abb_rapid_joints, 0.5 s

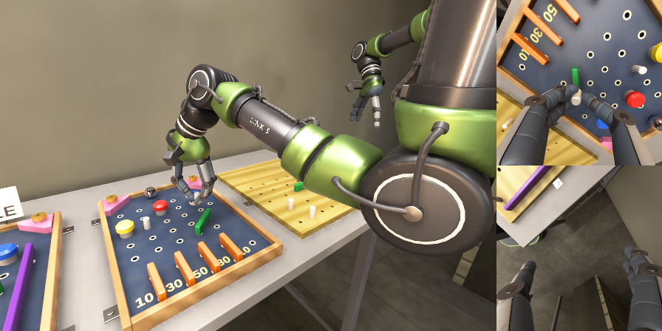R joints -14 73 3 10 -115 15, 685 -52 185, 0 0 -100, 100 0 0, 126, tips 0 -75 146, 12 74 147, -12 74 147. L joints 45 -7 118 -15 -78 -156, 337 505 85, -1 -5 -100, 34 94 -6, 2, tips 0 9 145, 12 -10 147, -12 -9 147. Torso joints 723. Base. Camera -129 412 336, 93 -5 -36, -5 -100 0
T_ROB_R: MoveAbsJ [-14.0,73.5,2.7,9.9,-114.9,15.1], vmax, fine, tool0;
T_ROB_R: g_MoveTo 126.1;
T_ROB_R: Set_thumb [0.0,-74.8,145.6];
T_ROB_R: Set_index [11.5,73.6,146.7];
T_ROB_R: Set_middle [-11.5,73.6,146.7];
T_ROB_L: MoveAbsJ [44.6,-6.7,118.2,-14.8,-77.6,-155.9], vmax, fine, tool0;
T_ROB_L: g_MoveTo 1.7;
T_ROB_L: Set_thumb [0.0,9.5,145.1];
T_ROB_L: Set_index [11.5,-9.8,147.0];
T_ROB_L: Set_middle [-11.5,-8.8,146.8];
Set_torso [723.3];
Set_base [0.0,0.0,0.0];

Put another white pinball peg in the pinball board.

T_ROB_R: MoveAbsJ [-14.0,73.5,2.6,9.8,-114.9,15.0], vmax, fine, tool0;
T_ROB_L: MoveAbsJ [52.5,-2.1,106.9,-10.7,-69.6,-162.0], vmax, fine, tool0;
T_ROB_L: g_MoveTo 0.0;
T_ROB_L: Set_thumb [0.0,1.3,141.9];
T_ROB_L: Set_index [11.5,-1.8,144.0];
T_ROB_L: Set_middle [-11.5,-3.6,144.3];
Set_base [0.1,0.0,0.0];
